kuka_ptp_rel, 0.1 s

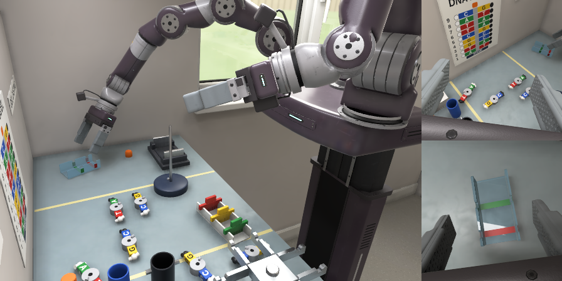R joints 31 62 34 48 -112 -32 -113, 596 -384 84, 54 24 -80, 40 -92 0, 90. L joints 24 -15 44 128 -71 -57 -166, 411 146 385, 73 -55 -40, -64 -75 -13, 94. Torso joints 866. Base. Camera 601 608 537, -37 -83 -42, -92 39 4

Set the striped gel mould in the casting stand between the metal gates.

R: PTP_REL {A1 -0.47, A2 1.90, A3 -1.42, A4 -1.21, A5 -0.93, A6 0.00, A7 1.27}
L: PTP_REL {A1 0.03, A2 -0.06, A3 0.00, A4 0.07, A5 -0.02, A6 -0.02, A7 -0.02}
